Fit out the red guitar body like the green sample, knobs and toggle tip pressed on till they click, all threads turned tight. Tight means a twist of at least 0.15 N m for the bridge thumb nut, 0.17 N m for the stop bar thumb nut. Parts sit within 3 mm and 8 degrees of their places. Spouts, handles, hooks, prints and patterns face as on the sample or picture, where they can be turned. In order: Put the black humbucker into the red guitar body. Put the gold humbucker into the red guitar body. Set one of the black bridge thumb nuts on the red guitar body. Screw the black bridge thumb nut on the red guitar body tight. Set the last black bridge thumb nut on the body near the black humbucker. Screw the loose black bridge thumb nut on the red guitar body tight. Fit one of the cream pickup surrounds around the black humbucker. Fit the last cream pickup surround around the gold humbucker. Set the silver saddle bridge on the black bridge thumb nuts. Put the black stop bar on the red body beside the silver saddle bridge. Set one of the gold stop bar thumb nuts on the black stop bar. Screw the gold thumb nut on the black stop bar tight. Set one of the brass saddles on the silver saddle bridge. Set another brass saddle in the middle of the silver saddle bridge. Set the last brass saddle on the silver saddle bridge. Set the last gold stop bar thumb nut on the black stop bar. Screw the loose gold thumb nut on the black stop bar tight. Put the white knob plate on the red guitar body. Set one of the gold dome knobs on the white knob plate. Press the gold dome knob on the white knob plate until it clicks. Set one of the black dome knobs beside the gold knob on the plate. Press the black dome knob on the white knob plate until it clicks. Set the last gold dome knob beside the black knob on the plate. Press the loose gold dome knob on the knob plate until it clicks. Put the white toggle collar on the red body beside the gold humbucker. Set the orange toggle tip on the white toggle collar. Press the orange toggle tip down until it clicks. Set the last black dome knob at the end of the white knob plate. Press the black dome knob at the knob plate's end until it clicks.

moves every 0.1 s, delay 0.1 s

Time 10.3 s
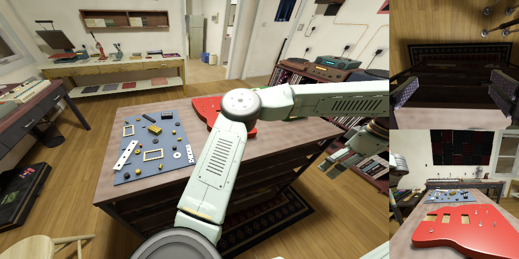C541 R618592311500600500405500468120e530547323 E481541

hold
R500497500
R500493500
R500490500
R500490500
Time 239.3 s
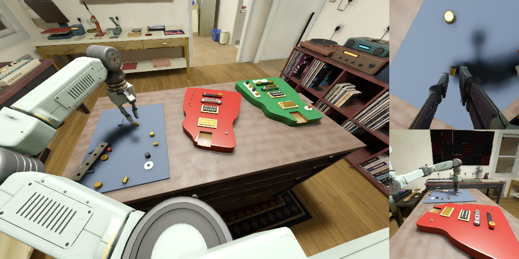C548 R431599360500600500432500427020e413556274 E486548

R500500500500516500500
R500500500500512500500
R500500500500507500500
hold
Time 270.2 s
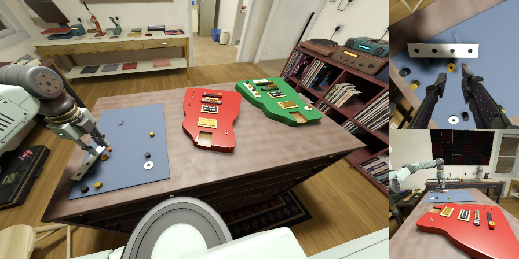C548 R414597316500600500521500598029e413551228 E486548

R498506499
hold
R500500500
hold
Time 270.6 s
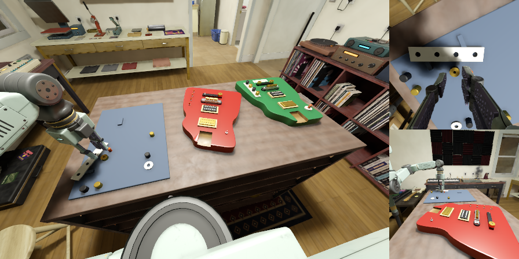C548 R413599315500600500521500598029e413553226 E486548

hold
R502501500500500500497
R503504500
R502510500500500500497
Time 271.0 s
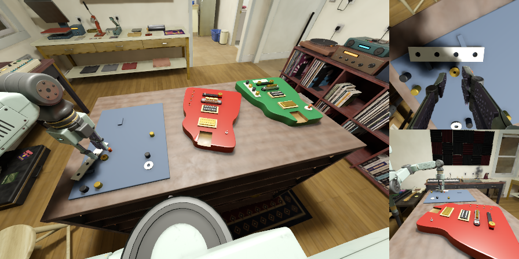C548 R413600315500600500521500598028e413553226 E486548

R500515500
R500518500
R500517500
R500512500
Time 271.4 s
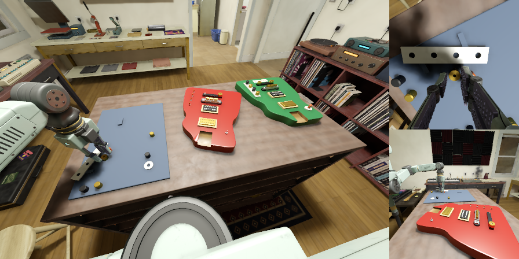C548 R413606315500600500521500598026e412555226 E486548

R500507500
hold
hold
R500500500500500500474
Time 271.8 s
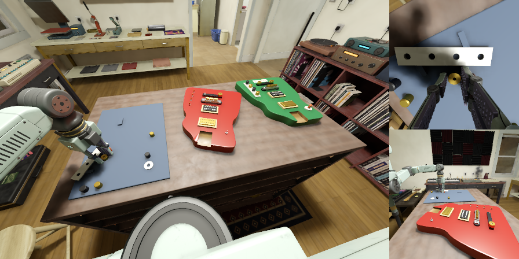C548 R413609315500600500521500598026e412557225 E486548

hold
hold
hold
hold
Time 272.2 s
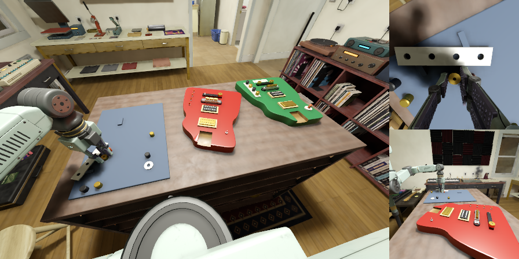C548 R413609315500600500521500598022e412557225 E486548

hold
hold
hold
R500497500
R500493501
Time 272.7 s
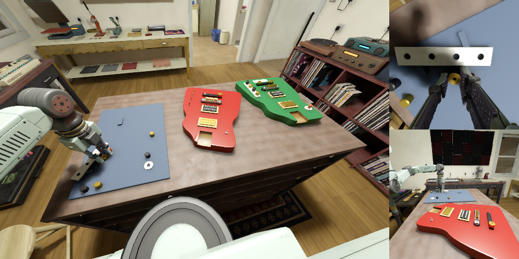C548 R413609315500600500521500598022e412557225 E486548

R502483502
R506474505500499500500
R515467513500497500500
R524466523500495500500
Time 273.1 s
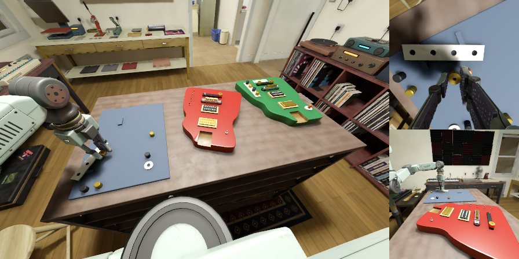C548 R415600317500600500520500598022e412553227 E486548

R532471531500494500500
R536479534500493500500
R539488536500493500500
R538496535500492500500
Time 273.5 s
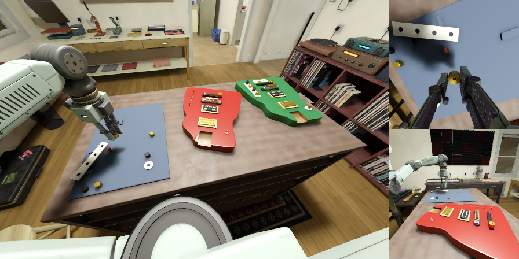C548 R429589330500600500511500599022e414543240 E486548

R538499535500492499500e503494541
R537500535501493499500e500507545
R537500535501493500500e502507545
R538500535501493500500e508499544
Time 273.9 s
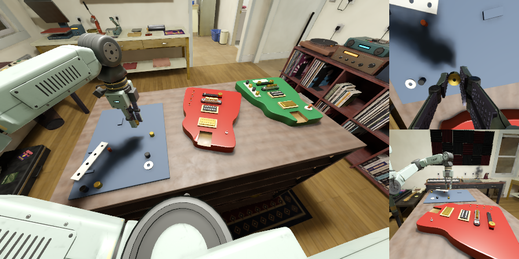C548 R444589344500600500500500600022e415541258 E486548

R538500535500493500500e512496544
R538500535500493500500e512506547
R537500535501492500500e514508546
R537500535501492500500
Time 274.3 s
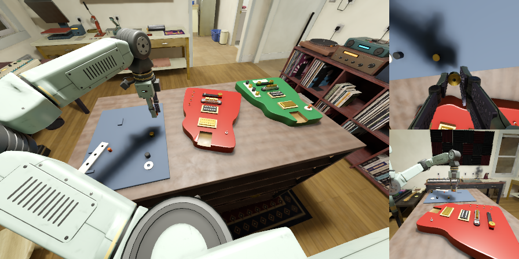C548 R460589359500600499489501599022e419541278 E486548

R539500535501492500500
R539500535501493500500
R538500535501493500500
R537500535501493500500
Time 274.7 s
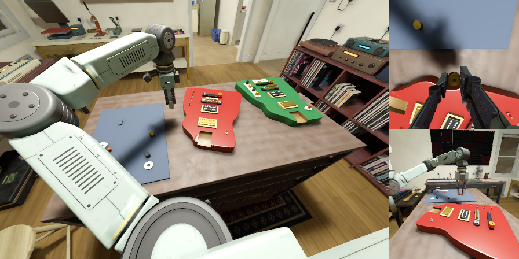C548 R476589374500600499478501598022e429541295 E486548

R537502535501493500500
R538504536501493500500
R537504535501492500500
R537502535501492500500
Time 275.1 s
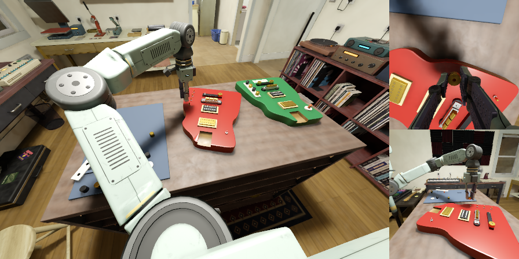C548 R492590388500600499468501595022e443541311 E486548

R537500535501493500500
R537500535501493500500
R534501533501493500500
R531500529501494500500
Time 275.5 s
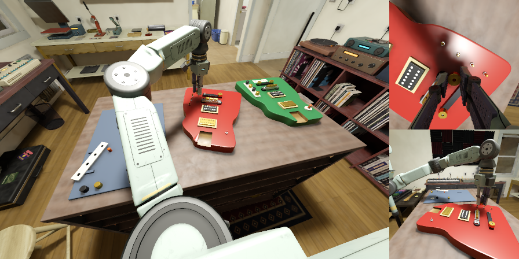C548 R508590403500600499458501591022e461543324 E486548

R522500521501496500500
R512500512501498500500
hold
hold
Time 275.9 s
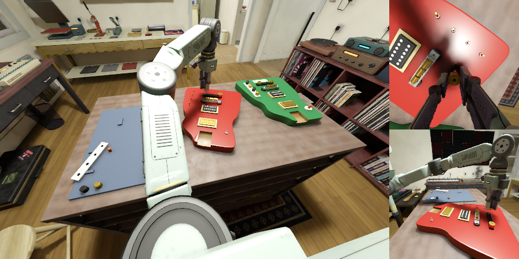C548 R516590410500600500453500588022e477546331 E486548

R499500500
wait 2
R500503500
R500506500
R499509500
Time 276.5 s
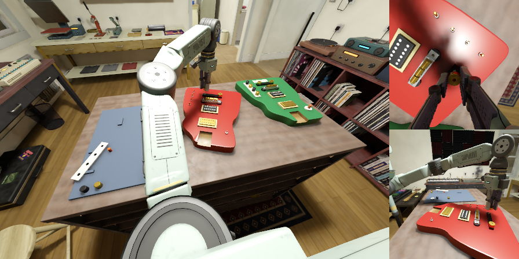C548 R516591410500600500453500588022e476546331 E486548

R499511501
R500512501
R500512500
R500509500
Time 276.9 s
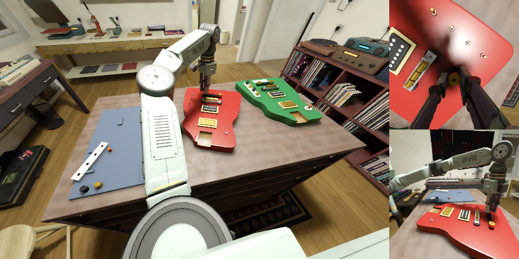C548 R516595411500600500453500588022e475548331 E486548

R500506500
hold
hold
hold
R501502501500503500500
